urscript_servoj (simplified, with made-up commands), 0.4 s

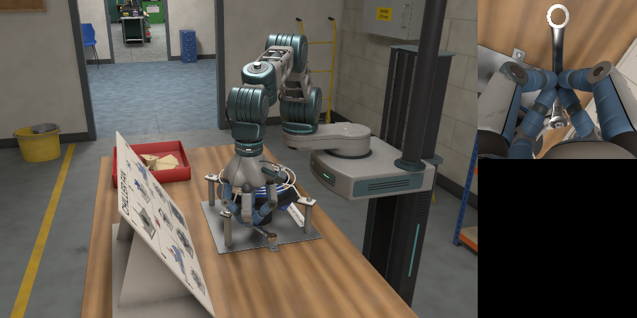R joints 5 -60 39 70 -1 71 76, 500 371 116, -1 0 -100, 93 -36 -1, 8, tips 0 -13 155, 14 0 155, 0 14 156, -14 0 156. Torso joints 598. Base. Camera 723 1159 597, -23 -90 -38, -97 25 -1
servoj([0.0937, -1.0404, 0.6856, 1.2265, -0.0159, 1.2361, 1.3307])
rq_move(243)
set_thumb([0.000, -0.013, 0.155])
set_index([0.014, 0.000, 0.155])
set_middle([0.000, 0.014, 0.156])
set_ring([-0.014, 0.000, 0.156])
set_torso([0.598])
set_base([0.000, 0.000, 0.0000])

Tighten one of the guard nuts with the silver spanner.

servoj([-0.0097, -0.8515, 0.7564, 1.1069, -0.0152, 1.2781, 1.7353])
rq_move(255)
set_thumb([0.000, -0.001, 0.149])
set_index([-0.007, 0.000, 0.143])
set_middle([0.000, -0.008, 0.142])
set_ring([0.008, 0.000, 0.142])
set_base([0.000, 0.000, 0.0001])
